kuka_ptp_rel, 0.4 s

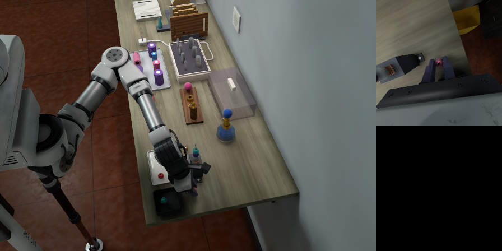R joints -57 101 94 137 103 73 -73, 634 -73 34, 31 -5 -95, -17 -98 -1, 20. Torso joints 565. Camera 521 -637 1020, 12 64 -76, 98 -21 -3

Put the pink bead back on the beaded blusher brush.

PTP_REL {A1 -2.74, A2 5.63, A3 -13.30, A4 -2.48, A5 -13.79, A6 5.46, A7 1.20}
GRIP(13.0)
